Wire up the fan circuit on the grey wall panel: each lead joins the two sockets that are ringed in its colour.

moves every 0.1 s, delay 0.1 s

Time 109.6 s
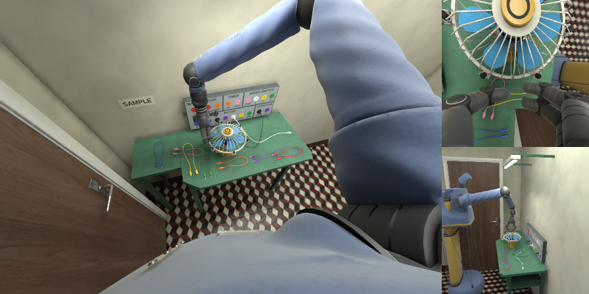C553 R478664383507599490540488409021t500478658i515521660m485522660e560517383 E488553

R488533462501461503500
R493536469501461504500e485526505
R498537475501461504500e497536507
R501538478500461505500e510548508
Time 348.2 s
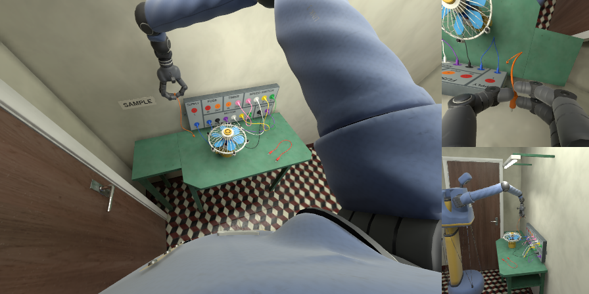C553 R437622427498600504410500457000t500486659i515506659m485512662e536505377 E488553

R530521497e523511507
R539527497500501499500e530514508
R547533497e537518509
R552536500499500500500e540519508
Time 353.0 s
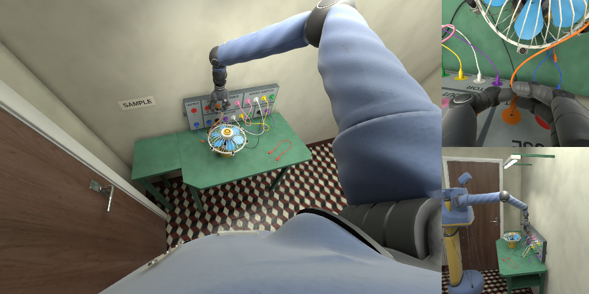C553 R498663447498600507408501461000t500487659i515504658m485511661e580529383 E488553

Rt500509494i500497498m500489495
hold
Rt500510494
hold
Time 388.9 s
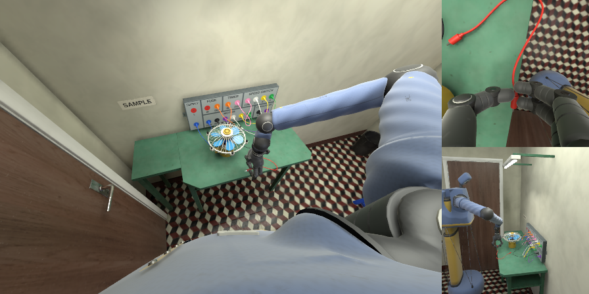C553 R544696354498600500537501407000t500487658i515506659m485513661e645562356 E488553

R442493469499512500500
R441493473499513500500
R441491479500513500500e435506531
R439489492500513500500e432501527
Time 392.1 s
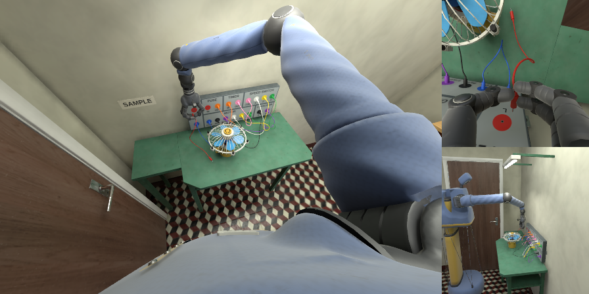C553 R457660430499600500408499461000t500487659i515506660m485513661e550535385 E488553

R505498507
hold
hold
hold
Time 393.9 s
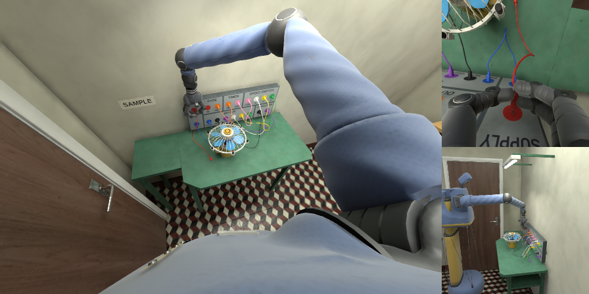C553 R458662437497600507407500463000t500487659i515506660m485513661e553537385 E488553

R498500503
R498499503
R498499504
R497498506t500510494i500493496m500489494
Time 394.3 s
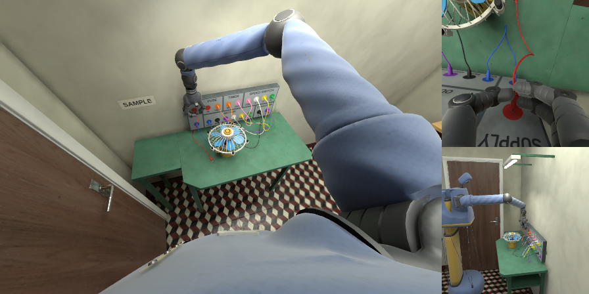C553 R458662439497600508407500463000t500487658i515506660m485513661e551538386 E488553

R497498509t500511493i500492495m500488493
R496498510t500513493i500491495m500487493
R497498508t500513492i500491494m500486493
R497498506
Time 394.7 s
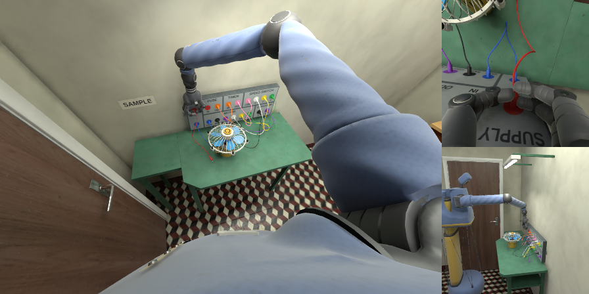C553 R457662442497600507407500463000t500487658i515506660m485513661e549538386 E488553

R498499503
R499499500
R499499499
hold
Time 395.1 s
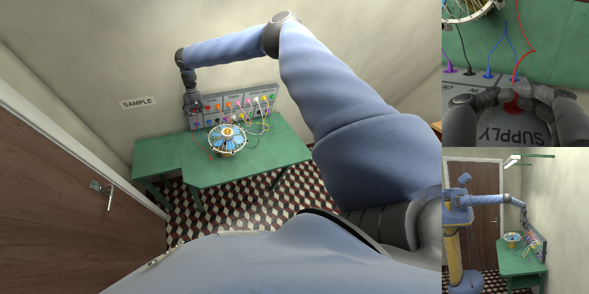C553 R457662442497600508407500463000t500487658i515506659m485513661e550538386 E488553

hold
R499498498
hold
hold
hold
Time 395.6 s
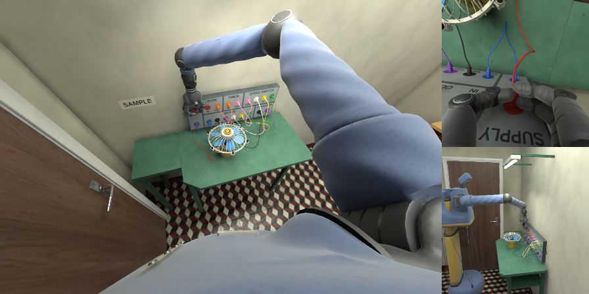C553 R457662441497600508407500463000t500487658i515506659m485513661e550538385 E488553

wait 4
Rm500487493
Rt500506495i500498497m500493495
Rt500495500i500510500m500504498
Rt500489500i500516501m500510499
Rt500488501i500516501m500511500
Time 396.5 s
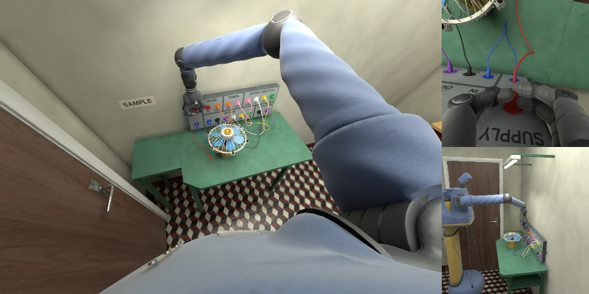C553 R457662441497600508407500463003t500486658i515509659m485514660e550538385 E488553

Ri500510501
Rt500497500i500504500m500503500
hold
hold
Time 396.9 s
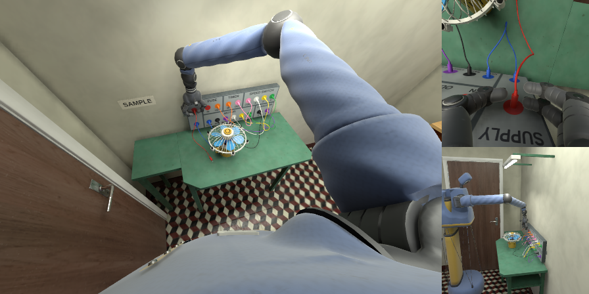C553 R457662441497600508407500463027t500474658i515524660m485524660e550538385 E488553

hold
R500497498
R500490496
R501483492
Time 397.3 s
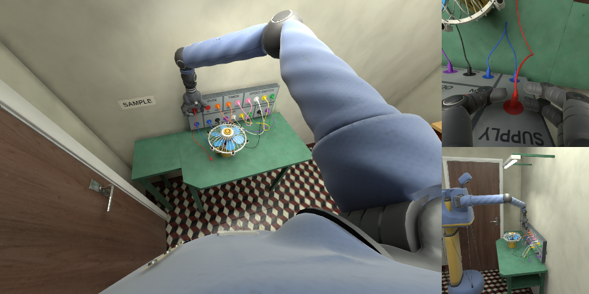C553 R457661441497600508407500463027t500475658i515524660m485524660e551537385 E488553

R504482482
R507486472500496499500
R506489465499485499500
R503489464499473500500e514484498
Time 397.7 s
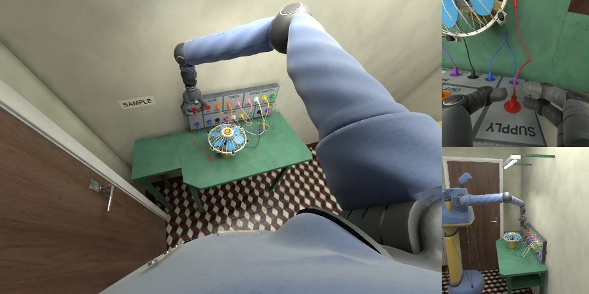C553 R459656434497600508408500461027t500475658i515524660m485524660e556533385 E488553

R499489467499464500500
R497490472499459499500
R496491474498457498500
R496491475498457498500e495483497
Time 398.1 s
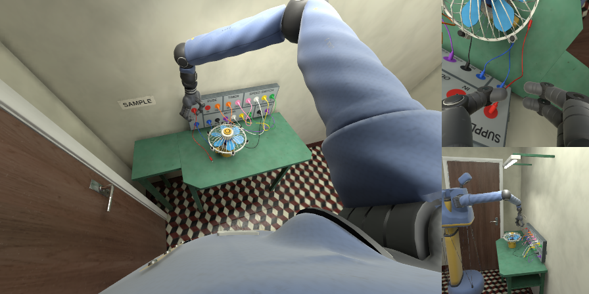C553 R460652421494600505437501422027t500475658i515524660m485524660e561526384 E488553

R496491476499457499500e494480496
R496492476499457499500e493482496
R496495477500457499500e490484496
R496499479500458499500e488485496
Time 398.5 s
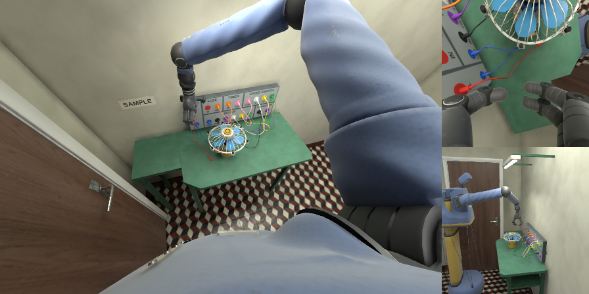C553 R459649411495600500496500400027t500475658i515524660m485524660e559517382 E488553

R495505481500457499500
R494508484500457500500
R494512485500457500500
R495513485500458500500e479494497
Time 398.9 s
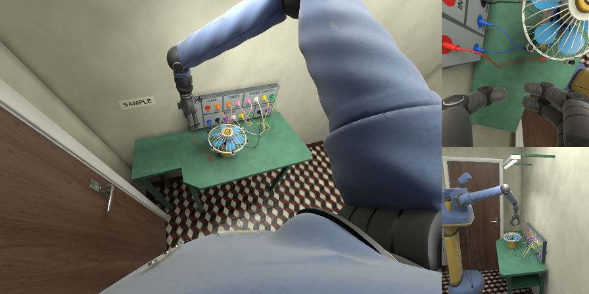C553 R457651402496600498563500422027t500475658i515524660m485524660e552510381 E488553

R495514486500457500500e481500499
R494513486500457500500e487510502
R495515487500458500500e486511502
R496518490500458500500e489518504
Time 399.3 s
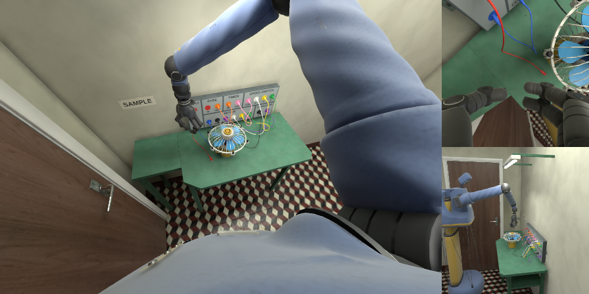C553 R455658397499600496597500474027t500475658i515524660m485524660e546511380 E488553

R497523493500457500500e487519504
R499530496500457500500e479513501
R499535500501457500500e473511499
R501539503501458500500e477519501
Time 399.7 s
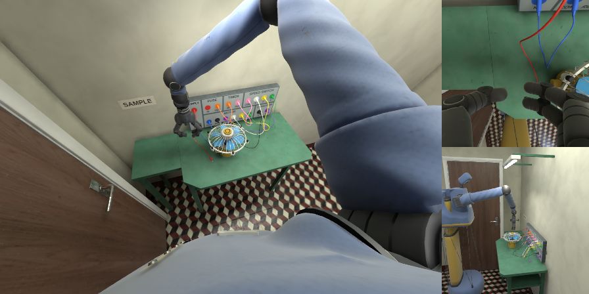C553 R454669395502600495593500537027t500475658i515524660m485524660e537516380 E488553

R504542505501460500500e493538507
R506541508500463500500e508553511
R510536510500472500500e511547509
R513529512501480500500e507531505
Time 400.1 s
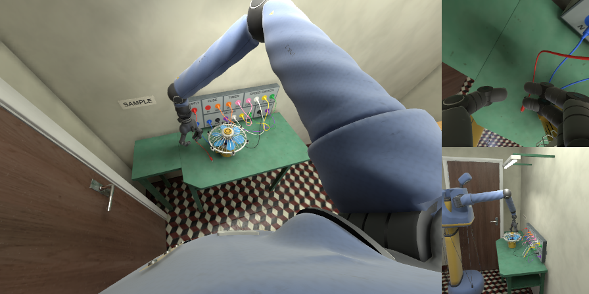C553 R457687398504600496559501581027t500475658i515524660m485524660e538533384 E488553

R514524513501487500500e504520503
R514522513501492500500e503516502
R514518513501495500500e502512501
R513516511500497500500
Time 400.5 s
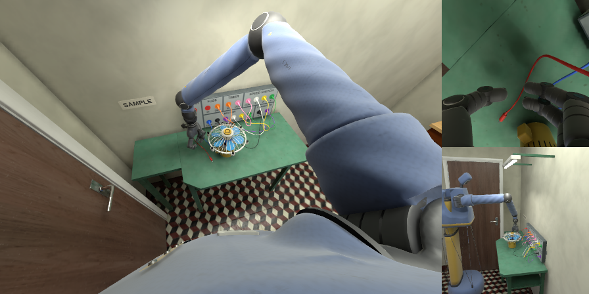C553 R463698404504600498543500590027t500475658i515524660m485524660e539539384 E488553

R509510508500498500500
R505505504
R502501501
hold
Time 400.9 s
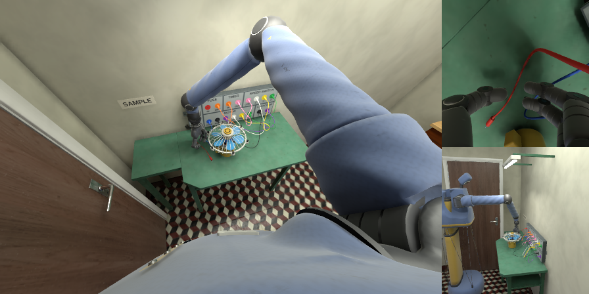C553 R466702407504600498541500591027t500475658i515524660m485524660e540540384 E488553

hold
R497506502501501500500
R495514504501502500500
R495517503500502500500
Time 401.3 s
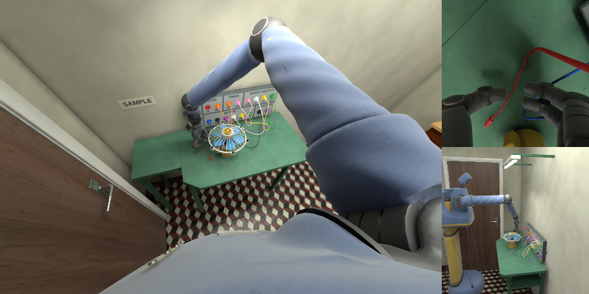C553 R466704409504600498542500591027t500475658i515524660m485524660e538543385 E488553

R497514501
R499510499
R500506498
hold
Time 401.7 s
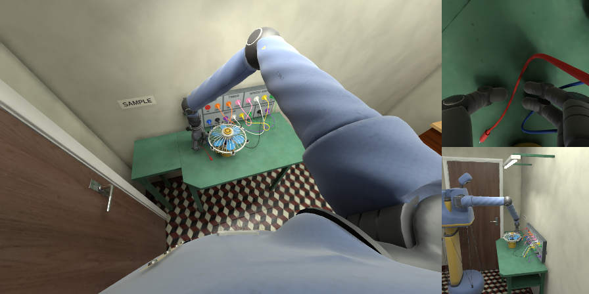C553 R465710409504600498543500590027t500475658i515524660m485524660e537547384 E488553

hold
hold
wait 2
R499499500
R500499500
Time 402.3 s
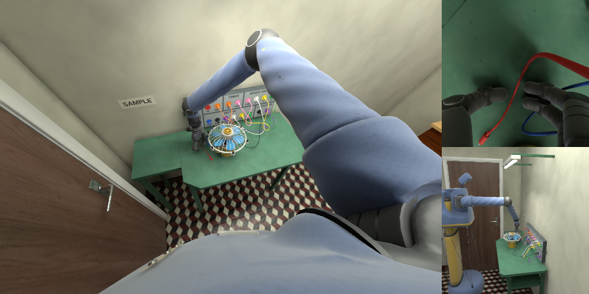C553 R465710409504600498543500590027t500475658i515524660m485524660e537548384 E488553

hold
hold
hold
Rt500507500i500495500m500495500
hold
